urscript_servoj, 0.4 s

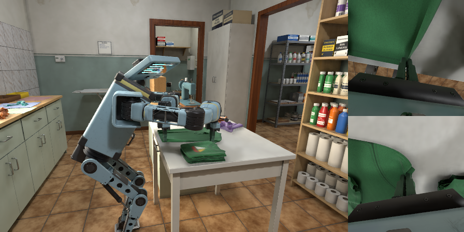R joints 117 35 -87 90 86 -90 54, 569 -190 837, 0 0 -100, 1 -100 0, 4. L joints 119 -10 -92 109 -93 89 -61, 277 -121 842, 1 -1 -100, 0 -100 1, 4. Torso joints 338. Base. Camera 61 -1280 1291, 22 94 -25, 97 -23 1
servoj([2.0444, 0.6176, -1.5239, 1.5647, 1.4987, -1.5695, 0.9403]) # right
rq_move(246) # right
servoj([2.0783, -0.1770, -1.6017, 1.8976, -1.6304, 1.5617, -1.0626]) # left
rq_move(246) # left
set_torso([0.338])
set_base([0.000, 0.000, 0.0000])

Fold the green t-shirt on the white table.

servoj([2.1144, 0.5551, -1.5149, 1.5915, 1.4774, -1.6537, 1.0195]) # right
rq_move(248) # right
servoj([2.0812, -0.1106, -1.5695, 1.9846, -1.6492, 1.5343, -1.0486]) # left
rq_move(255) # left
